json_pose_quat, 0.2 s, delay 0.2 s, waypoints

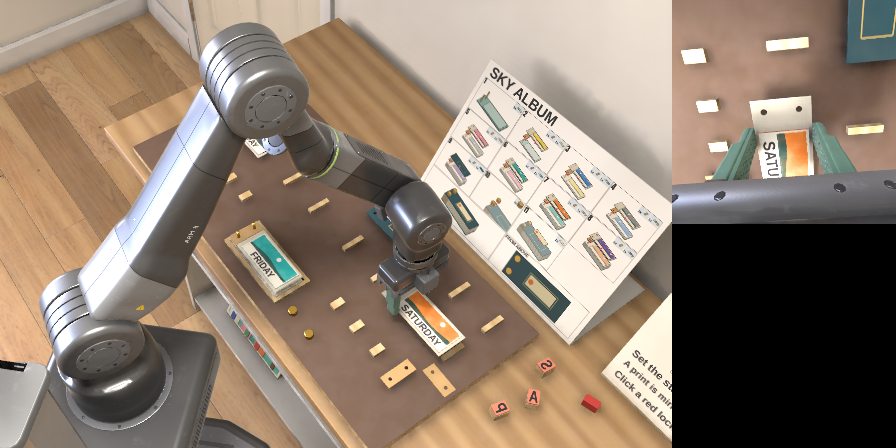R 284 -434 68, 0 0 -100, 71 -71 0, 57. Base. Camera -429 -420 1208, 59 9 -80, 15 -99 0
{"arm": {"position": [0.284, -0.434, 0.068], "rotation": [0.002, 0.924, 0.381, 0.002], "gripper": 0.057}, "base": [0.000, 0.000, 0.000]}

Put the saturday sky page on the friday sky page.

{"arm": {"position": [0.311, -0.344, 0.084], "rotation": [0.001, 0.926, 0.378, 0.001], "gripper": 0.051}, "base": [0.000, 0.000, -0.001]}
